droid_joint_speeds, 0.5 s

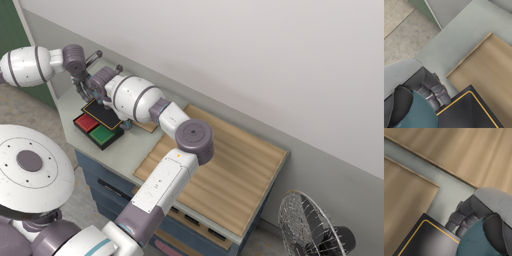R joints 123 1 -97 92 -88 90 -1, 617 270 971, 2 51 -86, 5 -86 -51, 77, tips 22 10 153, 30 107 155, 5 107 155. L joints 107 76 -79 114 81 -94 122, 622 406 972, -3 -51 -86, -11 -86 51, 76, tips 21 -10 153, 30 -105 154, 6 -107 154. Torso joints 430. Base. Camera 6 -549 2267, 47 33 -81, 61 -79 3

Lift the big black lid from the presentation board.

[-0.04, -0.05, -0.01, -0.51, -0.03, -0.01, -0.63, 0.49, 0.000, 0.000, 0.000, 0.000, 0.000, 0.000, 0.002, -0.003, 0.002, 0.06, -0.33, -0.05, -0.44, -0.04, -0.02, 0.05, 0.49, 0.000, 0.000, 0.000, 0.000, -0.004, 0.003, 0.000, 0.002, 0.000, -0.002, 0.000, 0.000, 0.000]
